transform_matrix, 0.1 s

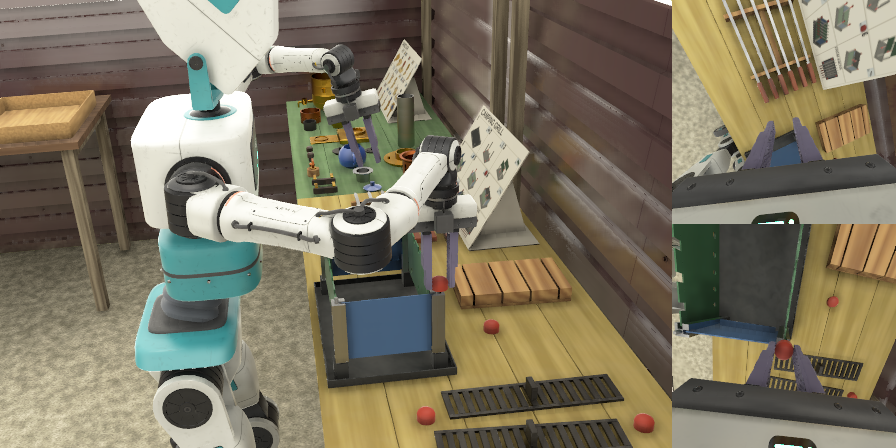R 479 -163 203, 0 0 -100, 100 2 0, 32. L 406 341 275, 24 0 -97, 95 -20 24, 34. Base. Camera 223 -1393 920, 5 90 -43, 100 -8 -6
right matrix: -0.019 1.000 -0.002 0.479 1.000 0.019 -0.001 -0.163 -0.001 -0.002 -1.000 0.203; gripper: 0.032
left matrix: 0.193 0.951 0.243 0.406 0.980 -0.200 0.002 0.341 0.050 0.237 -0.970 0.275; gripper: 0.034
base: 0.000 0.000 0.000

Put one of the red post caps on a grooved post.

right matrix: -0.019 1.000 -0.001 0.479 1.000 0.019 -0.001 -0.163 -0.001 -0.001 -1.000 0.198; gripper: 0.001
left matrix: 0.193 0.951 0.243 0.406 0.980 -0.200 0.002 0.340 0.050 0.238 -0.970 0.275
